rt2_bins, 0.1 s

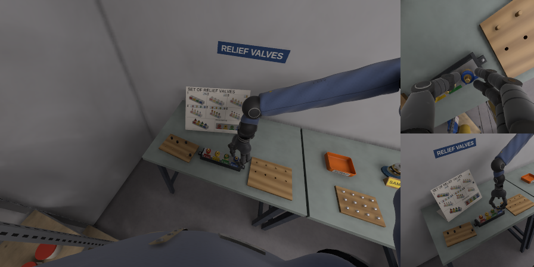R 589 -148 81, 1 0 -100, -77 -64 -1, 29, tips 0 -26 177, 15 25 178, -15 25 179. Base. Camera 134 3 818, 63 8 -77, 12 -99 0

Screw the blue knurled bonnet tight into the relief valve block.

0 128 128 129 128 128 164 207 128 128 128 128 128 128 128 128 128 128 128 128
